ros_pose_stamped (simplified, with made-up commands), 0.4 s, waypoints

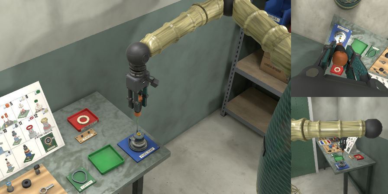R 640 -292 244, -2 1 -100, 49 87 -1, 31. Camera 410 780 1201, 14 -75 -64, -98 -22 4
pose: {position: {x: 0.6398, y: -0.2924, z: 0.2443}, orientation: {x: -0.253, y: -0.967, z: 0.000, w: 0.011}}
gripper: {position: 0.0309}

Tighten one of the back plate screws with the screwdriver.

pose: {position: {x: 0.6389, y: -0.2927, z: 0.2429}, orientation: {x: -0.616, y: -0.788, z: -0.002, w: 0.006}}
gripper: {position: 0.0218}
